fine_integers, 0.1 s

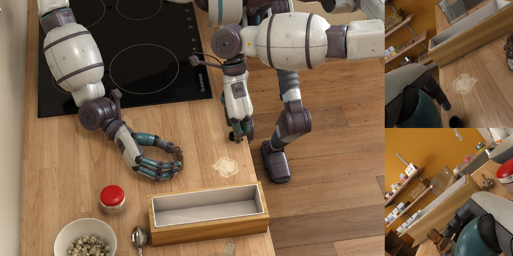R 594 -389 36, 21 95 -25, 98 -21 3, 25, tips 22 36 153, 30 81 154, 6 81 154. L 523 -214 41, 0 0 -100, -98 -18 0, 23, tips 21 -28 153, 22 -88 155, 9 -54 92. Camera 1590 -457 1418, -62 7 -78, 14 99 -2
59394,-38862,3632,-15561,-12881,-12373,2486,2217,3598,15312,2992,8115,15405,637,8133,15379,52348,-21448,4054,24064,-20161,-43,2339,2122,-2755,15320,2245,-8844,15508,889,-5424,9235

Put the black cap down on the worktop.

59393,-38879,3569,-15559,-12880,-12372,1012,2339,5784,14622,2943,6661,14946,683,7377,15153,52346,-21448,3254,24065,-20160,-52,2298,2106,-2770,15320,2212,-8903,15428,888,-5431,9254
